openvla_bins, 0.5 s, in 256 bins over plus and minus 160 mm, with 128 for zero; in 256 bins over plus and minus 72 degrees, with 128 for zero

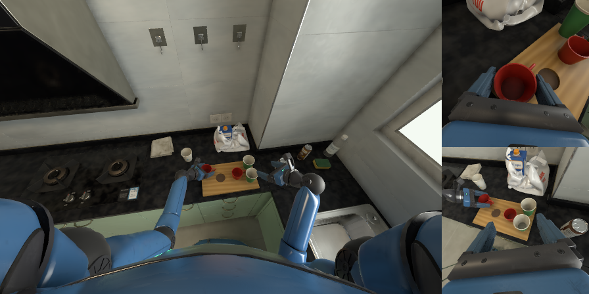R 224 107 718, -43 -11 89, 82 -46 34, 87. L -88 147 973, 53 -5 84, 72 56 -42, 81. Base. Head 2 53. Camera 915, 0 -61 -80

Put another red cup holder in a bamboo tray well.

128 128 128 128 128 128 236 128 128 128 128 128 128 196 128 128 128 128 128
